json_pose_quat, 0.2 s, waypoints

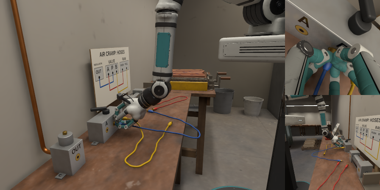R 530 364 55, 73 27 -63, 15 -96 -24, 6, tips 0 -10 139, 5 -2 137, 4 7 138, -4 13 141, -11 -11 141. Base. Camera -12 891 380, 58 -77 -27, -80 -60 -4
{"arm": {"position": [0.530, 0.364, 0.055], "rotation": [0.141, -0.902, -0.017, -0.407], "gripper": 0.006, "thumb": [0.000, -0.010, 0.139], "index": [0.005, -0.002, 0.137], "middle": [0.004, 0.007, 0.138], "ring": [-0.004, 0.013, 0.141], "little": [-0.011, -0.011, 0.141]}, "base": [0.000, 0.000, 0.000]}

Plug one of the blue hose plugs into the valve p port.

{"arm": {"position": [0.529, 0.364, 0.054], "rotation": [0.140, -0.902, -0.018, -0.407], "gripper": 0.000, "thumb": [0.000, -0.005, 0.134], "index": [-0.005, 0.001, 0.128], "middle": [-0.003, -0.004, 0.127], "ring": [0.005, -0.005, 0.125], "little": [0.007, 0.000, 0.125]}}
